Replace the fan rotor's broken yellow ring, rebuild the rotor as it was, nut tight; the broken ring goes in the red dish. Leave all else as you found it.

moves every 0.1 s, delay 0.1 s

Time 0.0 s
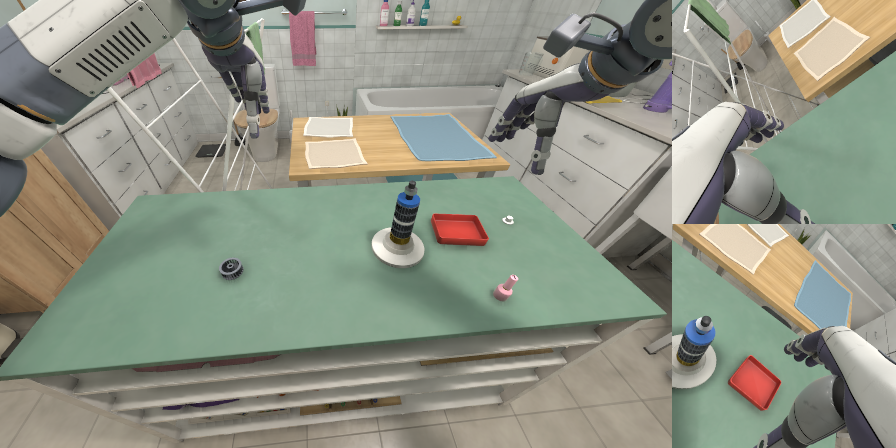C543 R577551354500600500490500600096t515488623i521606624m504606625r487607622l472604602e629551284 L464544370500600500510500400096t515512623i521394624m504394625r487393622l472396602e405532301

hold
B500497500
B500489500
B500478500
B500467499
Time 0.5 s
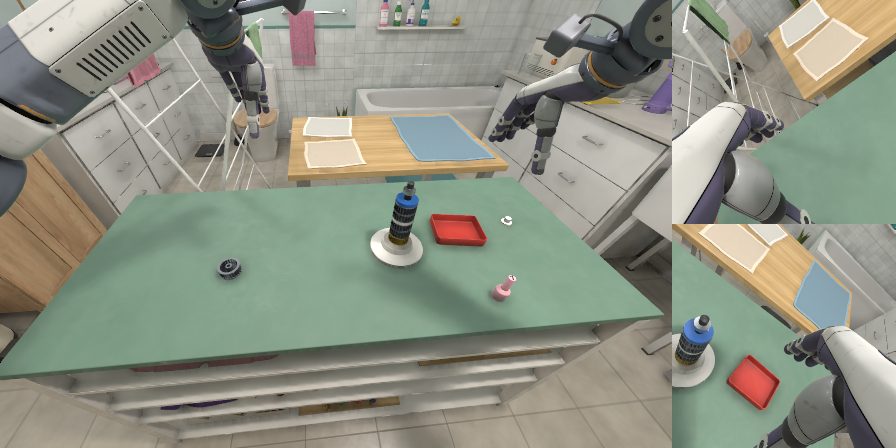C543 R577551354501600500490500600096t515488623i521606624m504606625r487607622l472604602e631551284 L464544370501600500510500400096t515512623i521394624m504394625r487393622l472396602e407532301

B500457499
B500448499
B500441499
B501436499
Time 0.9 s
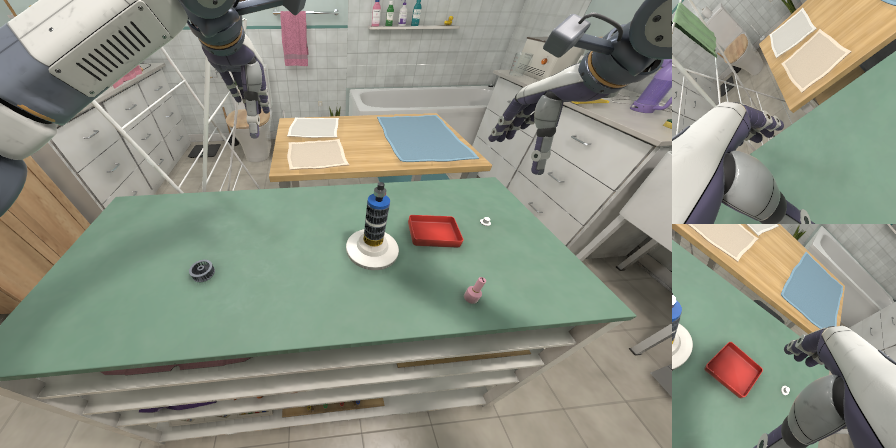C543 R577551354500600500490500600096t515488623i521606624m504606625r487607622l472604602e629551284 L464544370500600500510500400096t515512623i521394624m504394625r487393622l472396602e406532301

B501432499
B500431499
B500431499
B501434499
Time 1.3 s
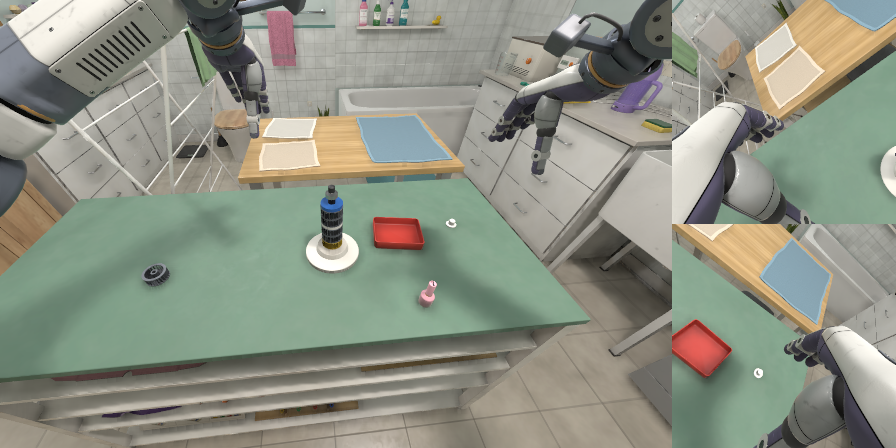C543 R577551354500600500490500600096t515488623i521606624m504606625r487607622l472604602e625551283 L464544370500600500510500400096t515512623i521394624m504394625r487393622l472396602e402532301

B501437499
B500443499
B500451499
B501459499
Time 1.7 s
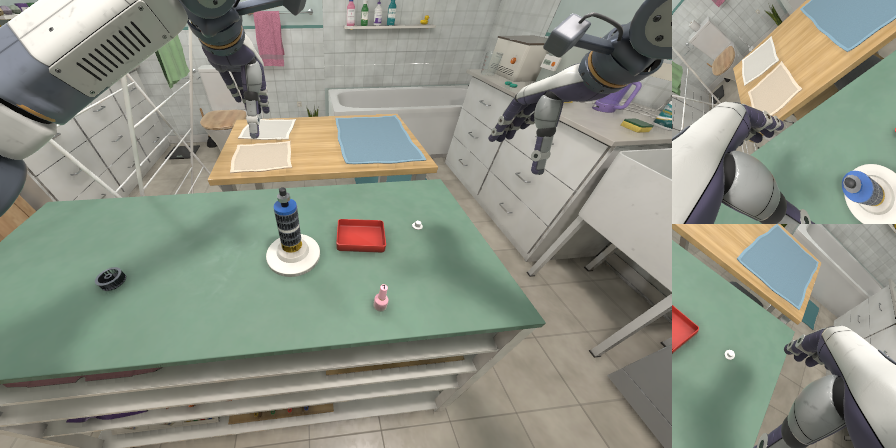C543 R577552354500600500490500600096t515488623i521606624m504606625r487607622l472604602e626551283 L464544369500600500510500400096t515512623i521394624m504394625r487393622l472396602e402532300

B501469499
B500479500
hold
hold
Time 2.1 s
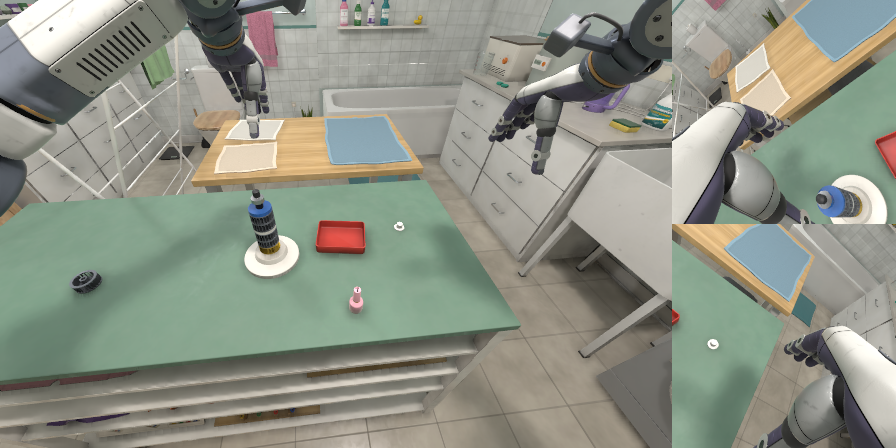C543 R577552354500600500490500600096t515488623i521606624m504606625r487607622l472604602e628551283 L464544369500600500510500400096t515512623i521394624m504394625r487393622l472396602e404532301

hold
hold
hold
hold
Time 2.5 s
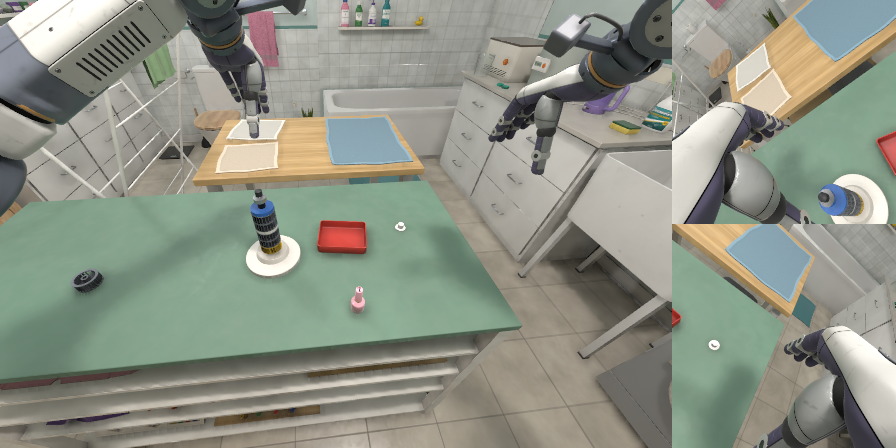C543 R577551354500600500490500600096t515488623i521606624m504606625r487607622l472604602e630551284 L464544370500600500510500400096t515512623i521394624m504394625r487393622l472396602e406532301

hold
hold
hold
hold
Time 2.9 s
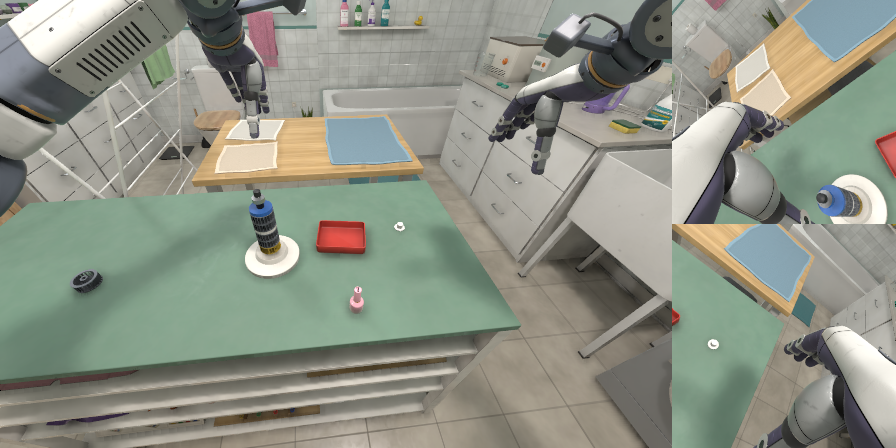C543 R577551354500600500490500600096t515488623i521606624m504606625r487607622l472604602e629551284 L464544370500600500510500400096t515512623i521394624m504394625r487393622l472396602e405532301

hold
hold
hold
Li501500500r500516501l500505502
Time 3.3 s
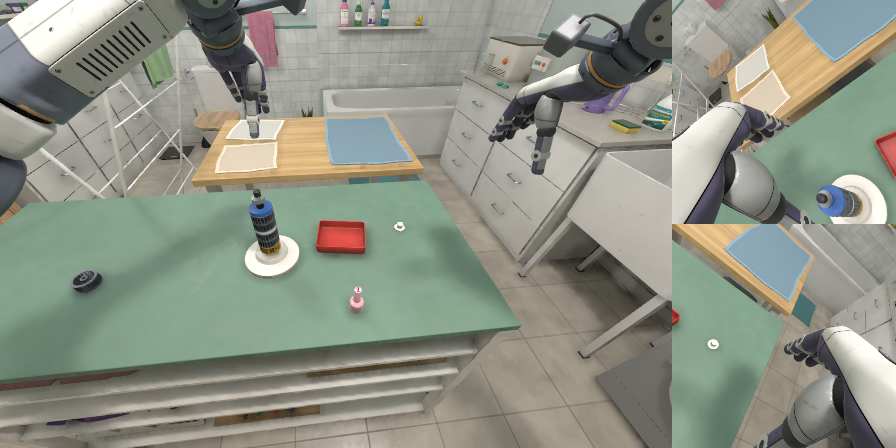C543 R577551354500600500490500600096t515488623i521606624m504606625r487607622l472604602e629551284 L464544370500600500510500400096t515512623i521394624m504394625r487393622l472396602e405532301

Li502500500m501500500r500543492l502529507
Li502500500m502500500r502562465l506558491
Lr503548448l507559463
Ll505533455
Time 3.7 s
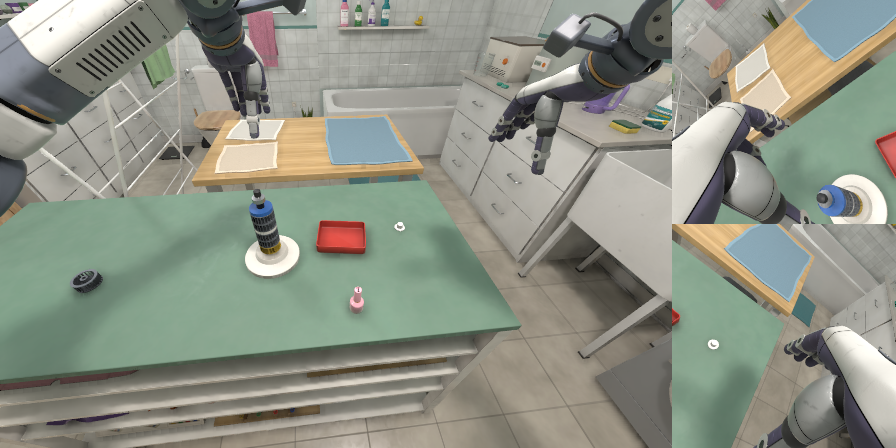C543 R577551354500600500490500600096t515488623i521606624m504606625r487607622l472604602e629551284 L464544370500600500510500400096t515512623i523395624m505394625r488450601l475442604e405532301

Ll501507468
Ll500499489
Lr500500495l500500495
hold
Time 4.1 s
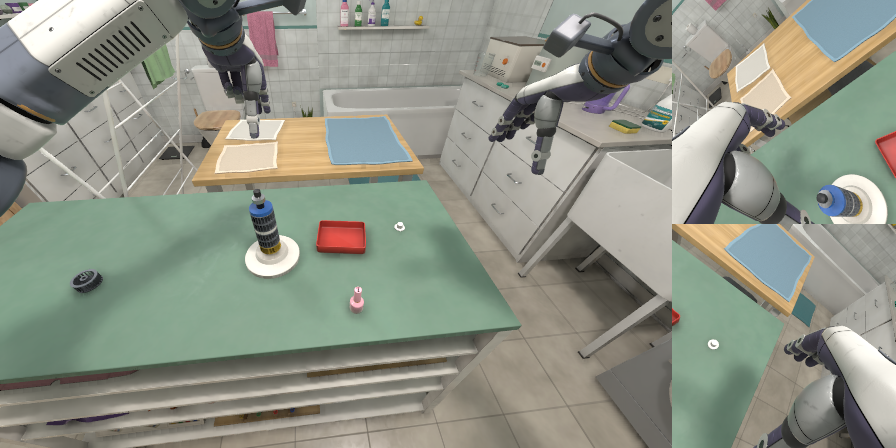C543 R577551354500600500490500600096t515488623i521606624m504606625r487607622l472604602e629551284 L464544370500600500510500400096t515512623i523394624m506394625r490460570l479461563e405532301

Ri501500500m501500500r500484501l500495502 Lr500500498
Ri502500500r500456492l502471507 Lr500500499
Rm502500500r502438465l506442491
Ri502500500r503452448l507441463
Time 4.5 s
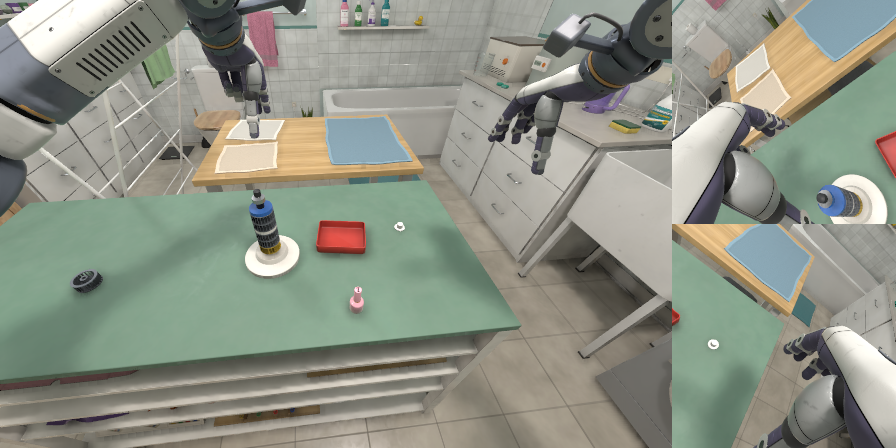C543 R577551354500600500490500600096t515488623i523605624m505606625r488561612l474573608e629551284 L464544370500600500510500400096t515512623i523394624m506394625r490460566l478461560e405532301

Rr502478457l505467455
Rl501493466
Rr500500495l500500489
Rr500500498l501500498
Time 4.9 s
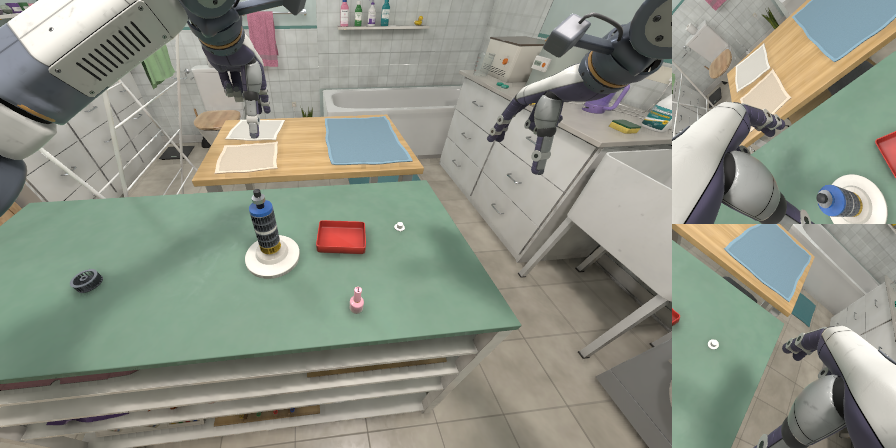C543 R577551354500600500490500600096t515488623i524605624m506606625r490539570l478539563e629551284 L464544370500600500510500400096t515512623i523394624m506394625r490460566l478461560e405532301

R499500500r500500498l500500498
R497500500500500502500
R492501500499500504500r500500498l500500498
R488502501499501507500
R482502501498502510500r500501499
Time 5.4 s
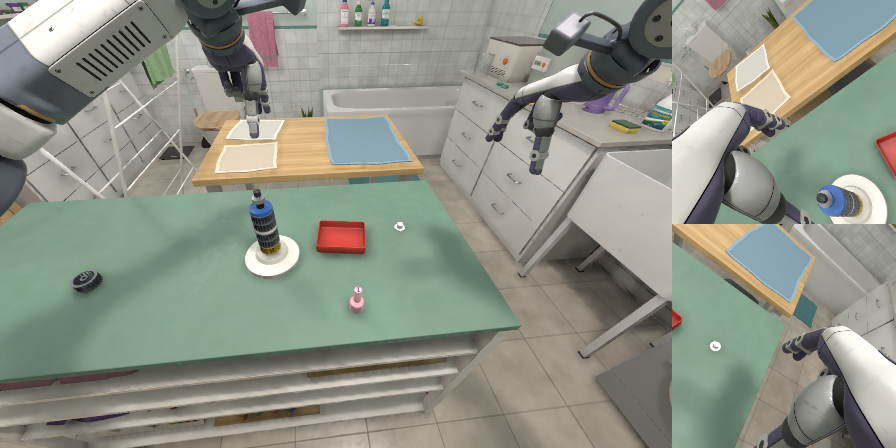C543 R576551354498600500490500600096t515488623i524605624m506606625r490539567l478539560e629551284 L464544370500600500510500400096t515512623i523394624m506394625r490460566l478461560e405532301

R478501500497502513500
R473501499496502516500e498501503
R469500499494503519500e499500502
R464499498492504522500e497500505
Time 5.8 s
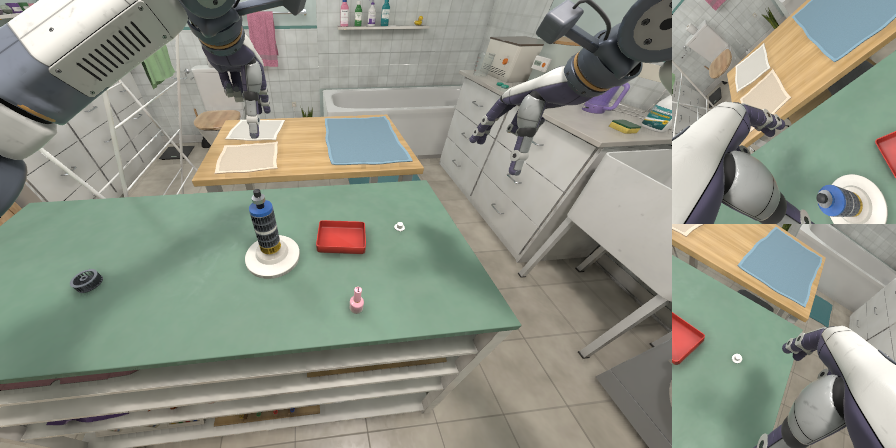C543 R566552354479598495493503600096t515488623i524605624m506606625r490540566l479539560e628552286 L464544370500600500510500400096t515512623i523394624m506394625r490460566l478461560e405532301

R461497496490505525500e496502506
R458496495488505527500e496504506
R456493493485506529500e496504506
R454489492482507531500e495503507
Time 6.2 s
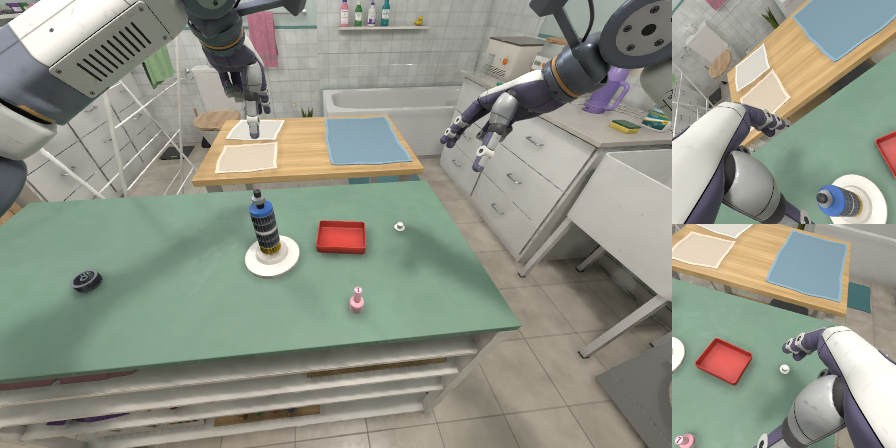C543 R551551352452587486496513599096t515488623i524605624m506606625r490540566l479539560e627553288 L464544370500600500510500400096t515512623i523394624m506394625r490460566l478461560e405532301

R454485491478508533500e494506509
R455481490474509534500e494506510
R456477491469509535500e493506510
R459474492464509535500e494504509
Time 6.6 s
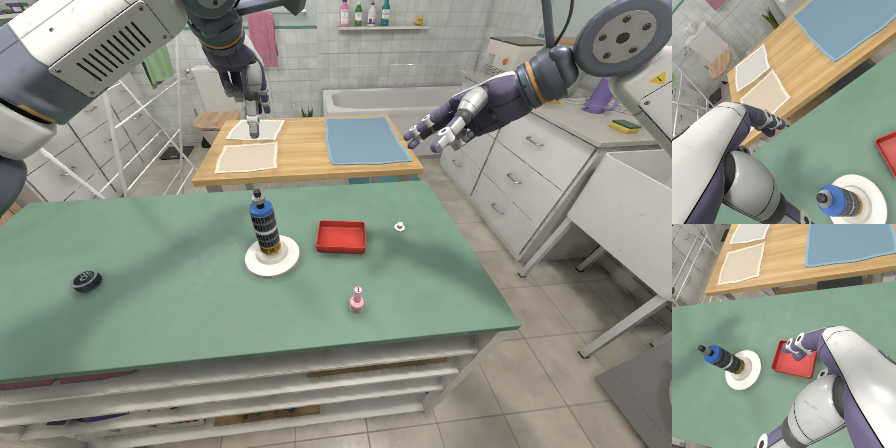C543 R530543347417548472494543590096t515488623i524605624m506606625r490540566l479539560e624555292 L464544370500600500510500400096t515512623i523394624m506394625r490460566l478461560e405532301

R463472494460509535500e493505509
R467469496456509535500
R472467499451508534500
R476468503447506533500e490509511
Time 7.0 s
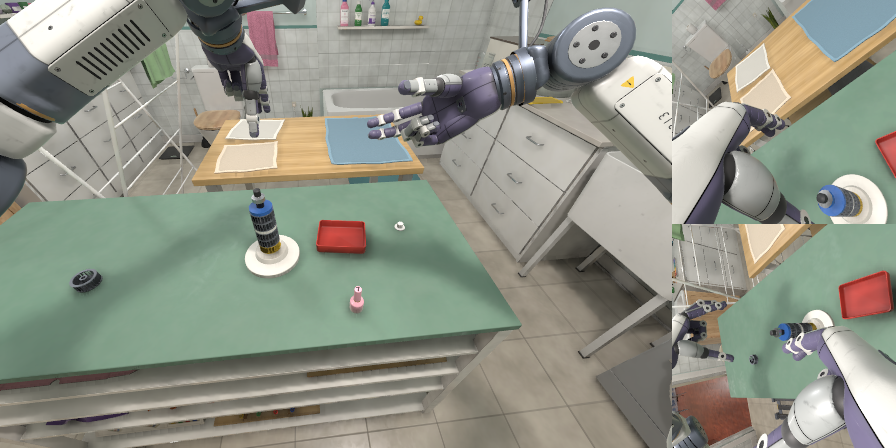C543 R517531345404497471478574564096t515488623i524605624m506606625r490540566l479539560e622556294 L464544370500600500510500400096t515512623i523394624m506394625r490460566l478461560e405532301

R481470508443504532500e492508509
R484474513439502531500
R488477518437500530500
R490482522434498529500
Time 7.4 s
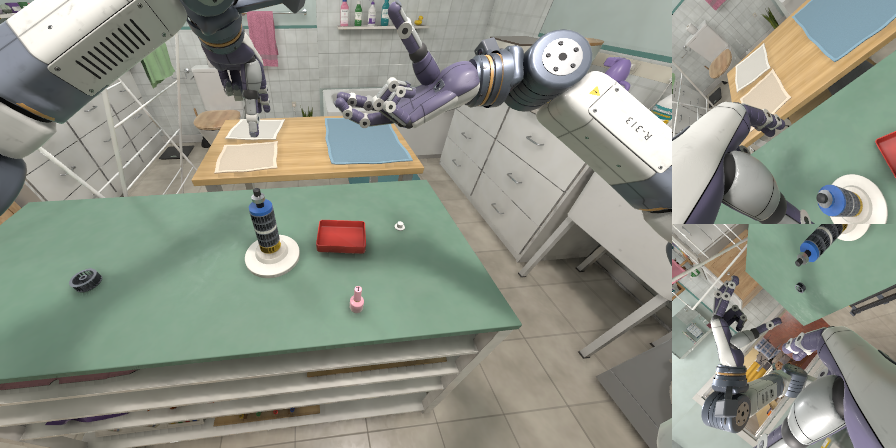C543 R510517349416446500446584504096t515488623i524605624m506606625r490540566l479539560e618559298 L464543370500600500510500400096t515512623i523394624m506394625r490460566l478461560e406531301

R493488524434497527500
R493493524434495526500
R492496521436495525500
R491500517438495524500
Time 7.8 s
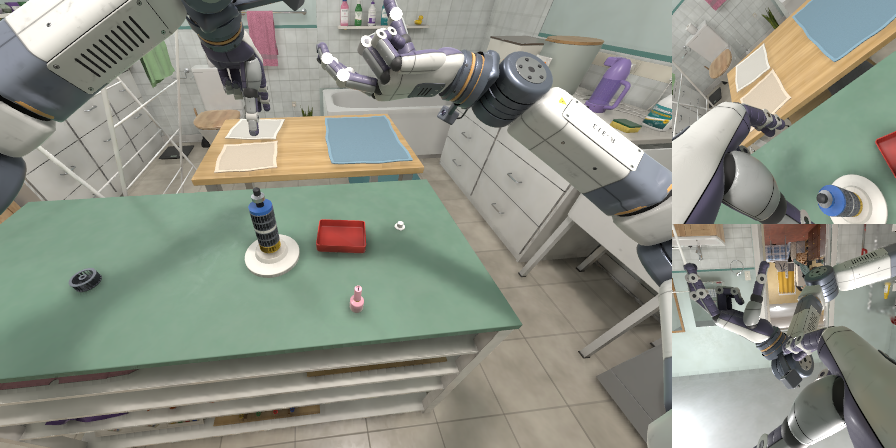C543 R507511359437442551424535445096t515488623i524605624m506606625r490540566l479539560e615562301 L464543370500600500510500400096t515512623i523394624m506394625r490460566l478461560e406531301

R491505514439495523500
R491509512440495523500
R490514511441495523500
R490518509442495523500
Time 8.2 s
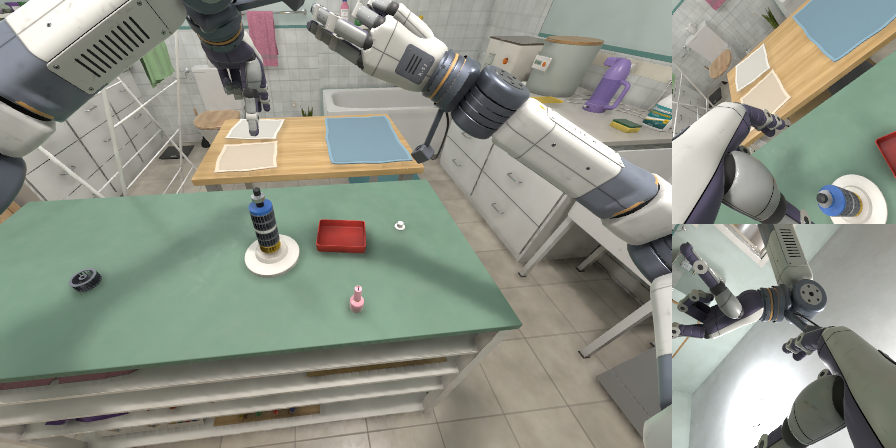C543 R504513367445481581429460442096t515488623i524605624m506606625r490540566l479539560e613561303 L464543370500600500510500400096t515512623i523394624m506394625r490460566l478461560e406531301

R490523507443496523500e495501504
R491525505445497523500e496499503
R491527502447499523500e496498503
R492528500449500522500e496499503
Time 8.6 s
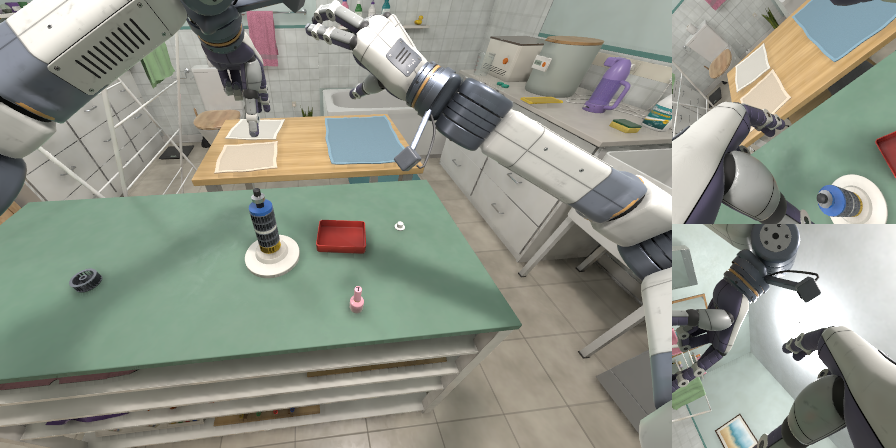C543 R500524370439525575451414489096t515488623i524605624m506606625r490540566l479539560e611562305 L464544370500600500510500400096t515512623i523394624m506394625r490460566l478461560e405532301

R492530498451502520500e497498503
R494530497453504519500e497497503
R495530495456505518500e496496503
R497529494459507516500e496497503
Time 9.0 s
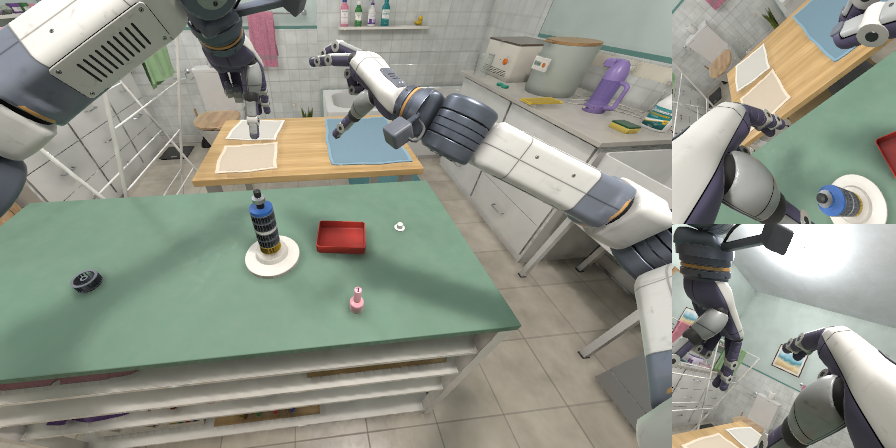C543 R496536368430550551476416548096t515488623i524605624m506606625r490540566l479539560e610562306 L464544370500600500510500400096t515512623i523394624m506394625r490460566l478461560e405532301

R498529492463508514500e498497502
R499527491466509512500e498496502
R500525491470510510500e499496502
R502523491473510508500e498495502
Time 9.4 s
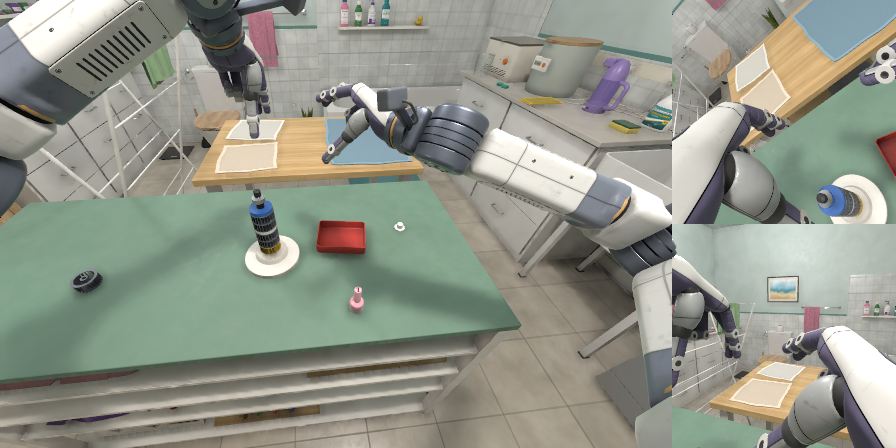C543 R495548365423556531496448585096t515488623i524605624m506606625r490540566l479539560e609561306 L464544370500600500510500400096t515512623i523394624m506394625r490460566l478461560e405532301

R503522491476510507500e500497501
R504519492479509506500e498496501
R504517492482509505500e499497501
R503514493485508503500e498497502
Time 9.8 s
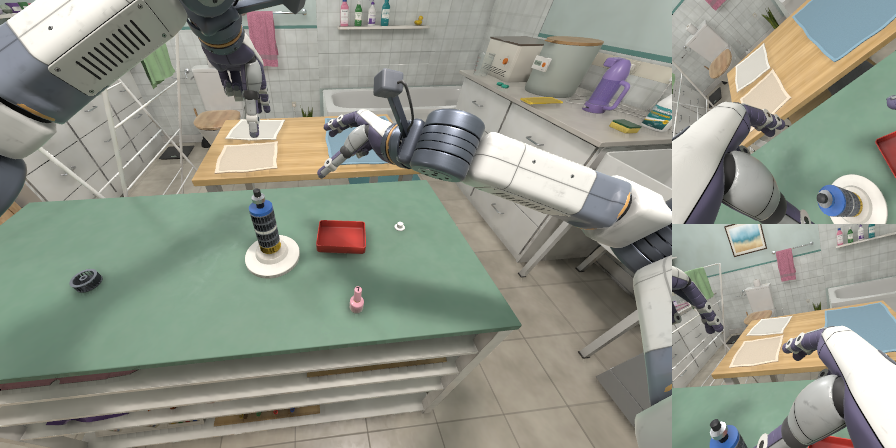C543 R496556361421557522512479597096t515488623i524605624m506606625r490540566l479539560e609560307 L464544370500600500510500400096t515512623i523394624m506394625r490460566l478461560e405532301

R503512494488507502500e500497501
R502509495491505502500
R502507496494504501500
R502505497496502501500
